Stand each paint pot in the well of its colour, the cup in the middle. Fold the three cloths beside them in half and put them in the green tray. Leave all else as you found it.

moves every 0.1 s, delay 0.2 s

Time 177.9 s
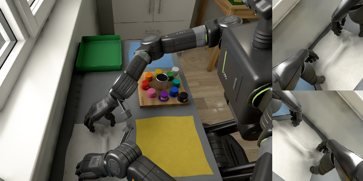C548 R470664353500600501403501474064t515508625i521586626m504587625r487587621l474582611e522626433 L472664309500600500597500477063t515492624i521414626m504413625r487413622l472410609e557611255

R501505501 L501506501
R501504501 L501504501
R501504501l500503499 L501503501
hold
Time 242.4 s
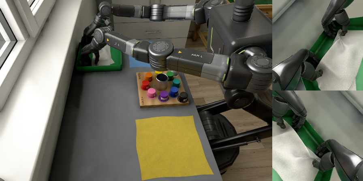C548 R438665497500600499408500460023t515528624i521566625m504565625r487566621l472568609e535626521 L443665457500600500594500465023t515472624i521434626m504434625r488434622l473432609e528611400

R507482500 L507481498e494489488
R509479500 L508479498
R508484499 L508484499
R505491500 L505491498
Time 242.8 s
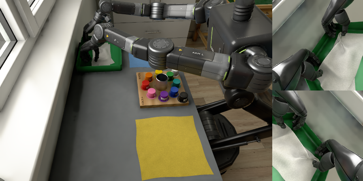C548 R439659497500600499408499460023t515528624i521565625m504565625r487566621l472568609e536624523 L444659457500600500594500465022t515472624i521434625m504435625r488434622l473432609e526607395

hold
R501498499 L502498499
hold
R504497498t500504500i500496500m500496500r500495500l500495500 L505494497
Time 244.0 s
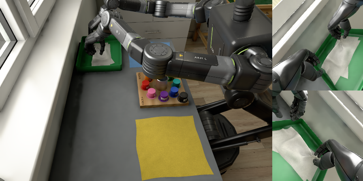C548 R449653493500600500408500460008t515535624i521557625m504557625r487556622l472558609e542624531 L457642448499600500594501467022t515472624i521434625m504435625r488434622l473432609e521597368

R517499480500505498500t500504500i500495500m500496500 L534484459t500518500i500483500m500484500r500487500l500483499e506488453
R516501477501507497500t500504500m500496500l500499500 L535486460500499499500t500513500i500488500m500487500r500486500l500488499e509490455
R515501476501508496500t500504500 L537489462500499499500
R514501475501509495500t500502499i500498499m500499500 L538493463
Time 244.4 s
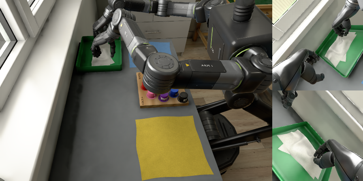C548 R456653486501600500406501465000t515539624i521552626m504552625r487551622l473553609e544625532 L470635432499600500595501469060t515491625i521415625m504416625r488418622l472412609e523592347

R514502476501509495500t501513495i499492497m500497498 L537497466499499499500i500499500
R514502475501508496500t503524489i499486494m500494497 L534499470
R515502476501508496500t502517493i499490496m500496498 L531499473500499499500
R514501477501508496500t501506498i499495498m500499500 L527499476500499499500
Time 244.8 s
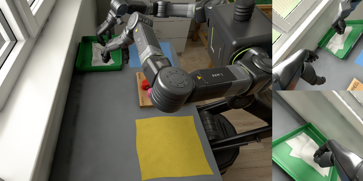C548 R462654476508600501403508477000t515542623i521551625m504550624r487551622l473553609e541625528 L486633417499600500596501471069t515496624i521411625m504411625r488411622l472409608e529591331

R513501478501508496500t501500500i498498499m501501500 L523499480500499499500e511497481
R512504480501506497500t501500500 L517499486
R511508483
R509510487 L502499499
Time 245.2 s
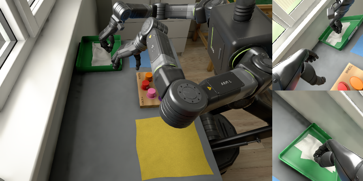C548 R468655467513599501402513488000t515542623i522551626m504550624r487551622l473553609e538627524 L496633408499600500596501472069t515496624i521411625m504411625r488411622l472409608e534591322

R507513492t500502499m500499500e501504498
R504514495
R503512497
R503511498
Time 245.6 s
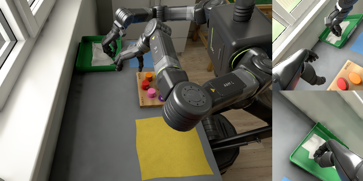C548 R471659462514599501402514490000t515542623i522551625m505550624r487551622l473553609e538629523 L497633407500600500596500472069t515496624i521411625m504411625r488411622l472409608e534591322

R502509499
R501507500
R501504500
R501503500
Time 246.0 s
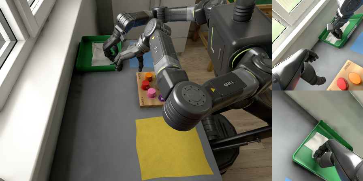C548 R471665461514599501402514490000t515542623i522551625m504550625r487551622l473553609e539631523 L497633407500600500596500472069t515496624i521411625m504411625r488411622l472409608e534591322

R501503500
Rr500496500l500498500
Rt502514495i499492497m500497499l500496500
Rt504526489i498485494m500494497
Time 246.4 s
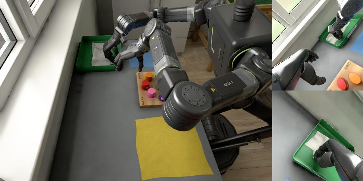C548 R471666461514599501401514489000t514541623i522550625m504550625r487551622l472553609e539632523 L497633407500600500596500472069t515496624i521411625m504411625r488411622l472409608e534590322

Rt505531485i498482492m500493496
hold
Rt506527485i498481491m501492496
hold
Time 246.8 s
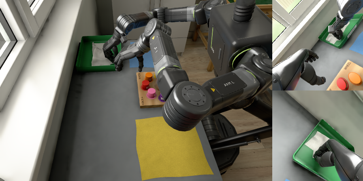C548 R471666461514599501401514489000t513546622i520550625m503549625r487547622l472549609e539632523 L497633407500600500596500472069t515496624i521411625m504411625r488411622l472409608e534591322

L500499501
hold
hold
hold
hold
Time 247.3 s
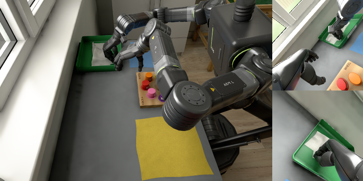C548 R471666462514599501401514490000t513547622i521550625m504550625r487547622l472549609e539632523 L497633408500600500596500472069t515496624i521411625m504411625r488411622l472409608e534591322

hold
R501499499
R501499498
R501499496
R501499494
R501499493
R501499491 L501499500
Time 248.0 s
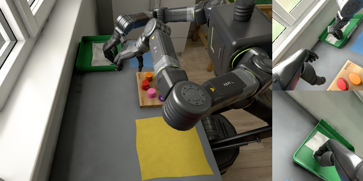C548 R471666461514599501402514490000t513547622i521550625m504550625r487547622l472549609e539632523 L497633408500600500596500472069t515496624i521411625m504411625r488411622l472409608e534591322

R501499490
R501499490
R501499490
R501499489
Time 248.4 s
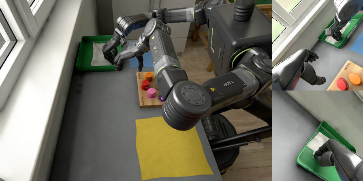C548 R471666458514599501402514489000t513547622i521550625m504550625r487547622l472549609e537632520 L497633408500600500596500472069t515496624i521411625m504411625r488411622l472409608e534591322

R501499490
R500499490
R500499490
R501499491
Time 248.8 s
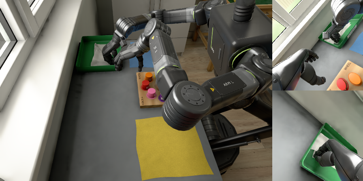C548 R471666453514599501402514489000t513547622i521550625m504550625r487547622l472549609e535633517 L497633408500600500596500472069t515496624i521411625m504411625r488411622l472409608e534591322

R501499492
R501499493
R500499496
R501499498
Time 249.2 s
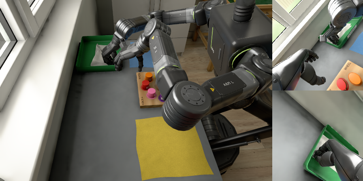C548 R471666449514599501402514490000t513547622i521550625m504550625r487547622l472549609e534633514 L497633408500600500596500472069t515496624i521411625m504411625r488411622l472409608e534591322

hold
hold
hold
hold
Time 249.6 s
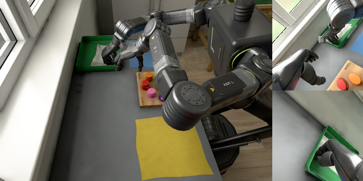C548 R471666448514599501402514489000t513547622i521550625m504550625r487547622l472549609e534633514 L497633408500600500596500472069t515496624i521411625m504411625r488411622l472409608e534591322

hold
R501500501
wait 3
R501492501
R501483502
R501474506
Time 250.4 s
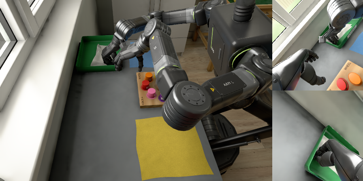C548 R471666449514599501402514490000t513547622i521550625m504550625r487547622l472549609e534633514 L497633408500600500596500472069t515496624i521411625m504411625r488411622l472409608e534591322

R502471510t506525486i498482491e498484507
R503469517500499501500t504510495i499495497m500503499r499510502l497509502
R506471524500497503500t502479503i501519502m500523502r498524503l496526503
R510477531499495504500t501460503i502538502m499537503r500537500l500533501
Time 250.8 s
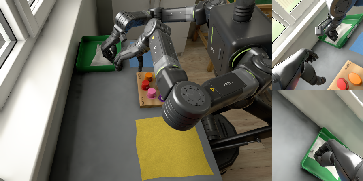C548 R472654453513599501401513489000t513547622i521551626m504551625r487549622l472551610e533627517 L497633407500600500596500472069t515496624i521411625m504411625r488411622l472409608e534591322

R514483535499494504500t501463503i502535500m500529501r501531498l502526498
R517488536499494504500t500474499i499520498l502515497
R517490535499494505500t501489499i498506498m501507498r501508499l502509497
R515491533499495505500l501507498
